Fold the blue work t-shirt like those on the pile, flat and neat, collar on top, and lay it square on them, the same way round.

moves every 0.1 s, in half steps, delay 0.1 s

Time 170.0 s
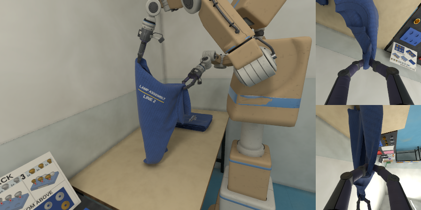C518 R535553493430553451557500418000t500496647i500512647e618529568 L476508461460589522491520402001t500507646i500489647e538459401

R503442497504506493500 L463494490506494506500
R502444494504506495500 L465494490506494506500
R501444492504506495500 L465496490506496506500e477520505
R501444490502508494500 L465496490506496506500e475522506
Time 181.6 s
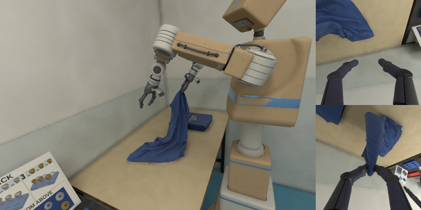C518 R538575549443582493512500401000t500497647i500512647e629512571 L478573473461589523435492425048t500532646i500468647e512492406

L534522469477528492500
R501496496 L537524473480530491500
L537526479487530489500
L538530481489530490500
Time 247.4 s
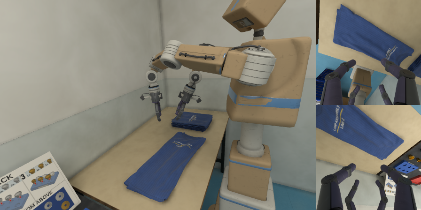C518 R521589466456590503494500400060t500461646i500538646e569507510 L496589468510599500506500600061t500539646i500462647e518505422

hold
hold
hold
L506498496
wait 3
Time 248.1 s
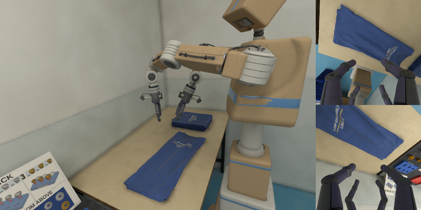C518 R521589466456590502494500400060t500461646i500538646e569507510 L496589468510600500505500600061t500539646i500462647e518505422

B500503496
B499509485
R503498499 L506498496 B498518471
B498526457
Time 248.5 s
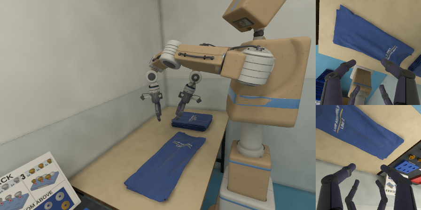C518 R521589467456590503492500400060t500461646i500538646e570507509 L496589469510600499507500600061t500539646i500462647e517505422

B498533445
B498539436
L502498494 B498542431
B498543430
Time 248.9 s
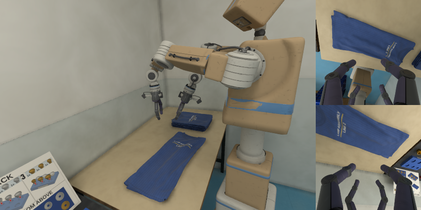C518 R521589468457590510476500403060t500461646i500538646e576507503 L496589474510600498523500597061t500539646i500462647e510505425

B498543430
B498540434
B498537439
B498530450
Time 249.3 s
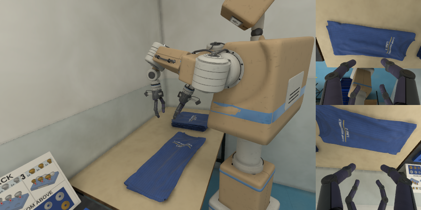C518 R521589470460590519457500410060t500461646i500538646e582507492 L498589481509599496543500590061t500539646i500462647e501505431

B498523462
B499514477
B500505491
hold
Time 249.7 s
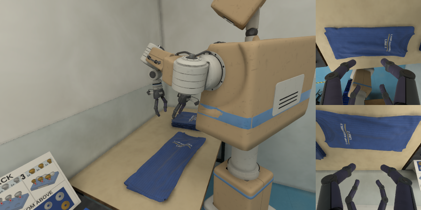C518 R521589471463590524446500416060t500461646i500538646e585507486 L499589484509599495554500584061t500539646i500462647e497505434

hold
hold
hold
L502498494
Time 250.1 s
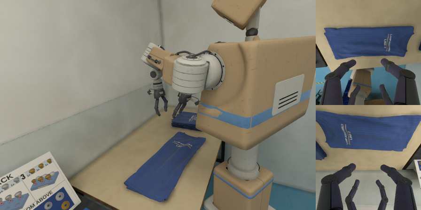C518 R522589472463590524446500416060t500461646i500538646e585507486 L500589485508600495554500584061t500539646i500462647e497504434

R503504499e502516505 L503504497e508510503
R504514499e502532507 L505514498e506518502
R504524499e502544507 L504524495e504528501
R503534499e502554507 L502534494e504536501
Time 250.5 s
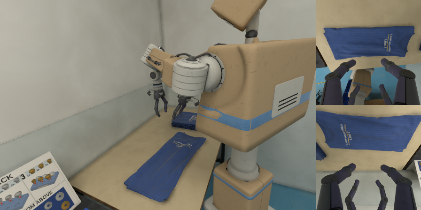C518 R521591472463590524446500416060t500461646i500538646e585510487 L500591485509599495554500584061t500539646i500462647e497506434

R503544499e502562507 L501544496e505546504
R503546499e501560504 L503546497e505546504
R503548499e501558504 L504548495e503548503
R503536499e501548503 L502536494e504540501
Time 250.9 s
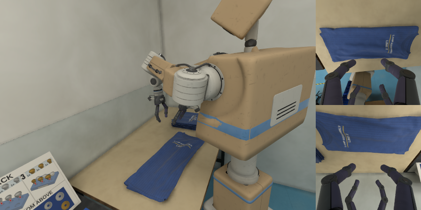C518 R521602472463590524446500416060t500461646i500538646e585526488 L500602485509599495554500584061t500539646i500462647e496516434

R503534499e501548503 L503534497e506540502
R503540497e501552503 L503540497e505546504
R504536499e501546503 L503536497e505542504
R503534499e501544503 L501534496e506538502
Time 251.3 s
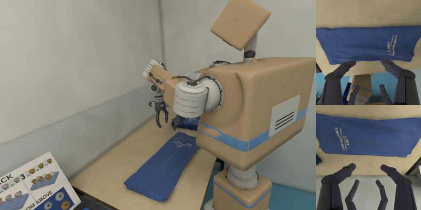C518 R521610472463590524446500416060t500461646i500538646e585534488 L500610485509600495554500584061t500539646i500462647e496523434

R503538499e501550503 L504540495e503544503
R503534499e501544503 L503534497e503540503
R503530499e501538503 L503528497e504536501
R503538497e501546503 L504536495e506542502
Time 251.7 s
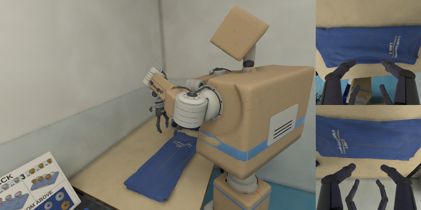C518 R521618472463590524446500416060t500461646i500538646e585543488 L500618485509600495554500584061t500539646i500462647e496531434

R503542497e501554503 L501542496e503548503
R503542499e501554503 L501542496e503548503
R502540501e501550503 L503540497e503544503
R503538499e501548503 L503540497e503544503
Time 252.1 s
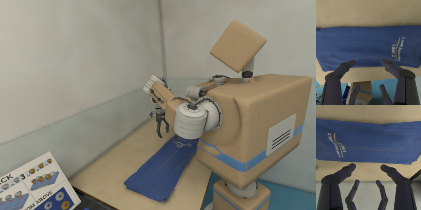C518 R521627472463590524446500416060t500461646i500538646e585554488 L500627485509599495554500584061t500539646i500462647e496540434

R503538499e501550503 L501538496e503544503
R503536499e499548502 L501536496e501542503
R503530499e499540502 L503532497e501538503
R503524497e499532502 L503524497e504532501
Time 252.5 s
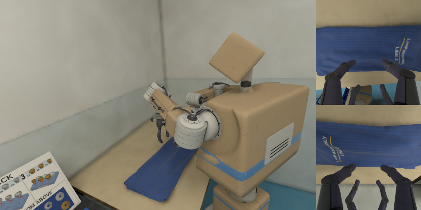C518 R521636472463590524446500416060t500461646i500538646e585564489 L500636485509600495554500584061t500539646i500462647e495548434

R503512499e499520502 L503510497e504518501
R503504499e501508503
hold
hold
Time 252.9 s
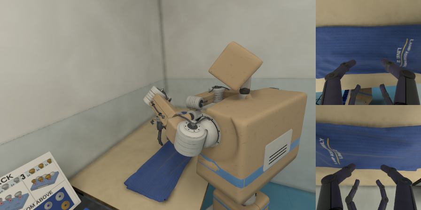C518 R521640472463590524446500416060t500461646i500538646e585569489 L500640485509600495554500584061t500539646i500462647e495552434

L501500498
hold
L503500497
R501502498 L504502495
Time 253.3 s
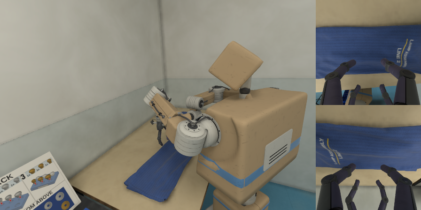C518 R521640472463590524446500416060t500461646i500538646e585569489 L500640485509600495554500584061t500539646i500462647e495552434

R499508497e499496497 L504506495
R496514499e499498497 L502514494
R494518500e498506499 L502522494
R494526500500502500500e497522497 L504526495500502500500
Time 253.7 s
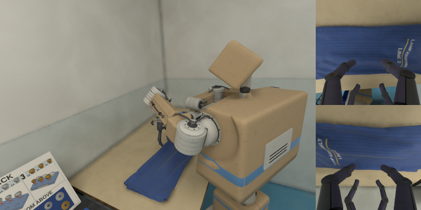C518 R520643472463590524446500416060t500461646i500538646e584569488 L500643484509599495554500584061t500539646i500462647e494554434

R494528500 L504526495
R492528497 L504528495
R494532498 L504532493500502500500
R497530501 L502530494
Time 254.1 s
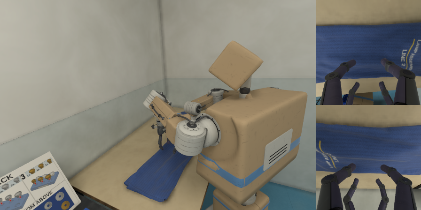C518 R519649472464590524445500416060t500461646i500538646e583573487 L500649484509599495555500584061t500539646i500462647e494557435

R500530500500502500500 L503532497
R501530498 L503532497
R503532499 L501530498
R503532499 L503532499
